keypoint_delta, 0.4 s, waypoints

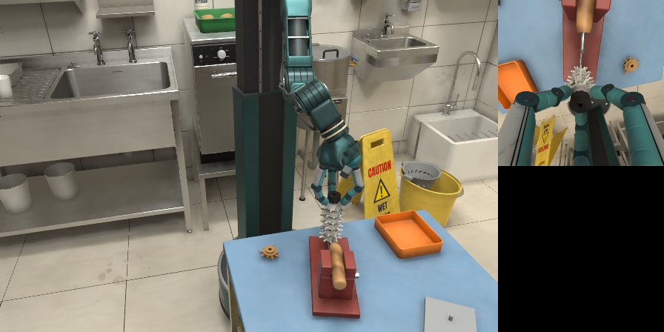R 189 563 817, -1 100 -1, -85 -1 52, 33, tips 0 -25 152, 21 12 152, -22 13 152. Base. Camera 1591, -1 50 86, 100 2 0

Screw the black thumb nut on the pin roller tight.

R499499499513501547493501459t500499500i502500500m498500500 B500500500
